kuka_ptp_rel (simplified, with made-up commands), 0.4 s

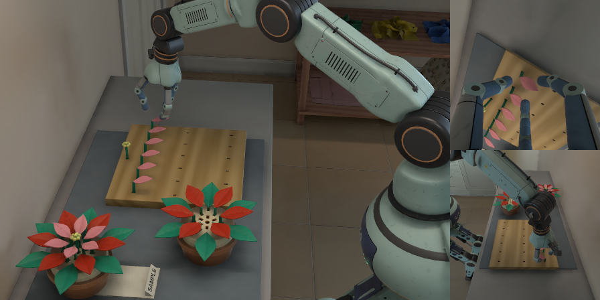R joints 32 52 57 12 56 143, 580 -352 107, 17 0 -99, -99 1 -17, 49, tips 0 -33 147, 28 16 147, -28 16 147. Torso joints 254. Base. Camera 318 1021 976, 5 -81 -59, -100 -7 2

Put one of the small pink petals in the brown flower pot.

PTP_REL {A1 -0.15, A2 1.83, A3 -0.03, A4 0.67, A5 -1.31, A6 -2.17}
GRIP(37.1)
SET_thumb({thumb_x 0.0, thumb_y 6.5, thumb_z -1.0})
SET_index({index_x -4.6, index_y -2.7, index_z -0.7})
SET_middle({middle_x 4.9, middle_y -2.8, middle_z -1.0})
